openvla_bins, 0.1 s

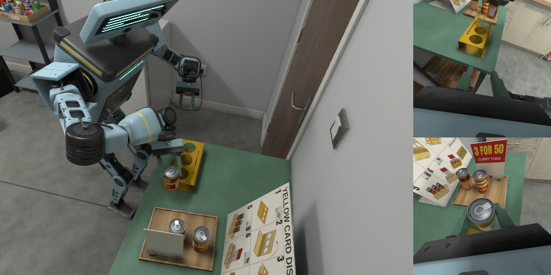R -127 132 931, 14 98 -13, -97 11 -22, 53. L -97 -141 1232, -9 97 -21, -99 -10 -3, 40. Base. Camera 1723, 8 -70 -71

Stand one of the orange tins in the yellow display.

129 125 131 127 138 138 101 128 128 128 128 128 128 93 128 128 128
